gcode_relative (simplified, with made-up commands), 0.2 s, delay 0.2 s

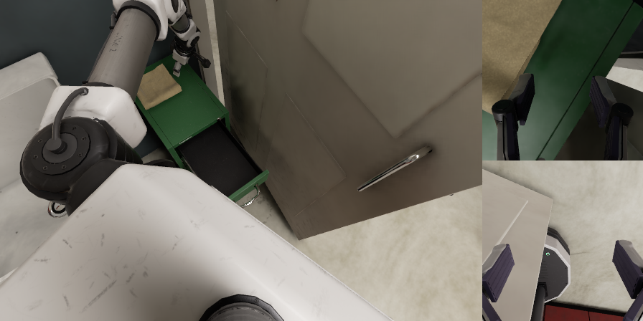R 563 -248 763, 0 0 -100, 0 -100 0, 96. L 537 667 666, -2 40 -92, 98 20 6, 57. Camera 103 36 1421, 30 23 -93, 60 -80 0

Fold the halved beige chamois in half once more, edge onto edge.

T1 G91 G1 X0.2 Y0.3 Z0.0
T2 G91 G1 X-9.9 Y27.4 Z2.3 A-2.8 B0.8 C-7.9 S9.2
